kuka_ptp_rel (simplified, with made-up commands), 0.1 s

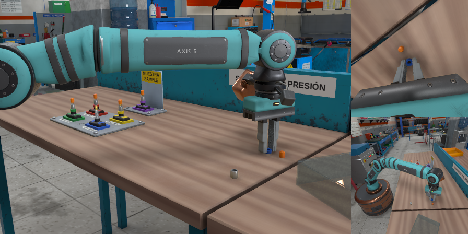R joints 12 44 47 0 88 -104, 1040 -214 15, 1 0 -100, -100 -3 -1, 17. Camera 543 -873 296, 36 90 -25, 92 -38 -2

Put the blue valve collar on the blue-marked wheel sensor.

PTP_REL {A1 -0.17, A2 -0.52, A3 0.21, A4 0.02, A5 0.33, A6 -0.07}
GRIP(0.0)
